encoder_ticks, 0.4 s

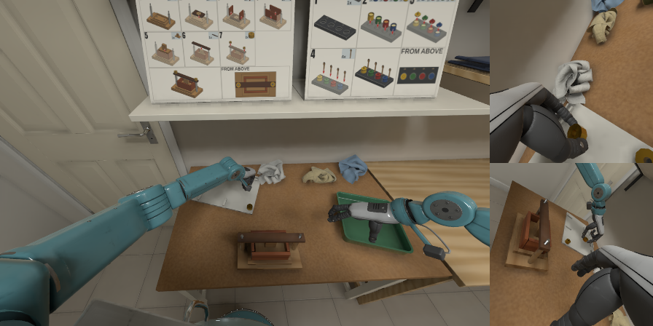R joints 57 70 -72 109 95 -46 -37, 413 -266 192, 0 0 -100, 42 91 0, 96, tips 15 -12 123, 21 106 124, 4 106 125. L joints 56 12 -65 51 41 -41 16, 613 89 75, 1 0 -100, -91 40 -1, 12, tips 15 -28 124, 15 -65 125, 6 -45 63. Torso joints 384. Base. Head 11 43. Camera 125 15 686, 72 13 -68, 18 -98 0
2697,2844,1230,3286,3127,1524,1625,96,15,-12,123,21,106,124,4,106,125,2681,2187,1313,2632,2515,1576,2234,12,15,-28,124,15,-65,125,6,-45,63,384,0,0,2048,2168,2539

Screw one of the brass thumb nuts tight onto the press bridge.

2697,2844,1230,3286,3126,1524,1625,96,15,-12,123,21,106,124,4,106,125,2647,2316,1305,2964,2435,1420,2402,0,17,-46,119,18,-47,119,6,-45,63,384,0,0,2048,2168,2539
